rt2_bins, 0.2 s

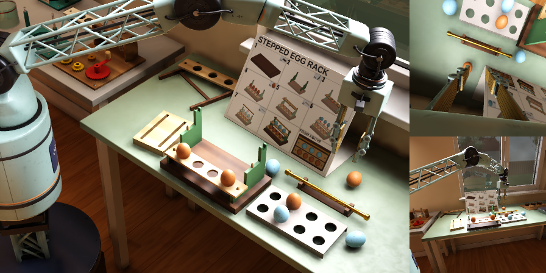R 994 -360 131, -10 0 -100, -75 66 7, 54. Base. Camera 320 -1686 1390, 14 75 -65, 98 -18 1

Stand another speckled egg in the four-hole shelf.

0 145 121 116 119 128 122 177 128 128 128
